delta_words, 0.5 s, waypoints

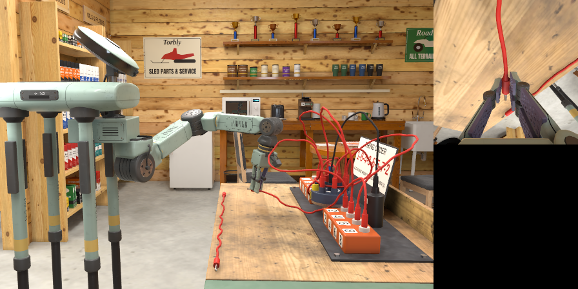R 158 358 1581, -18 97 16, -80 -5 -59, 15. Base. Camera 432, 0 12 99, 100 0 0

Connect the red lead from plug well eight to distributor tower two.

R right 50 up 95 away 14 tipnear 16 ccw 27 tipright 20 close 15
